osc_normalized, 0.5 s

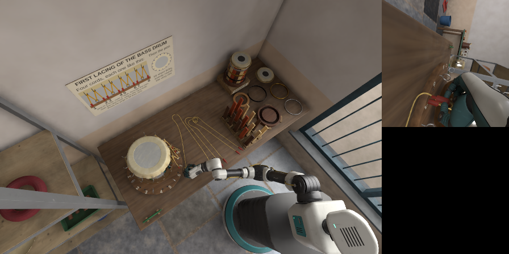R 629 -362 69, 70 -48 -53, 58 82 2, 2, tips 17 33 107, 18 57 109, 6 45 64, -10 43 56, -22 42 51. Base. Camera 648 -116 1405, -5 -38 -92, -100 6 3

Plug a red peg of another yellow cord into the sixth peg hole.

[0.281, 0.050, -0.059, 0.000, 0.000, 0.000, 1.00, 0.000, 0.000, 0.000, 0.000, 0.000, 0.000, 0.000, 0.000, 0.000, 0.000, 0.000, 0.000, 0.000, 0.000, 0.000, 0.000, 0.000, 0.000]
